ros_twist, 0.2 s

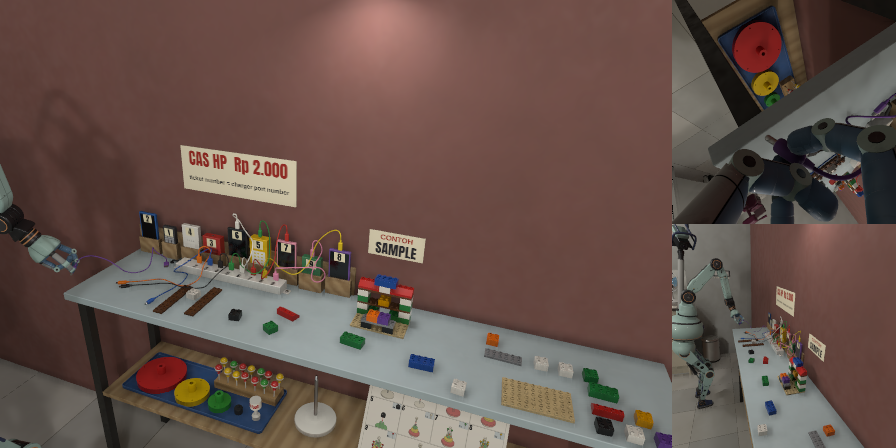R 379 -169 35, 21 -59 -78, 34 -70 63, 20, tips 0 27 100, 13 5 131, -12 5 131. Base. Camera -873 -1182 829, 91 12 -39, 14 -99 4

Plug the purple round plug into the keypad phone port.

twist: {linear: {x: -0.100, y: 0.002, z: 0.003}, angular: {x: -0.02, y: 0.80, z: 0.23}}
gripper: {position: 0.005}
thumb: {thumb_x: 0.000, thumb_y: 0.000, thumb_z: 0.000}
index: {index_x: 0.000, index_y: 0.000, index_z: 0.000}
middle: {middle_x: 0.000, middle_y: 0.000, middle_z: 0.000}
cmd_vel: {linear: {x: 0.000, y: 0.000}, angular: {z: 0.00}}
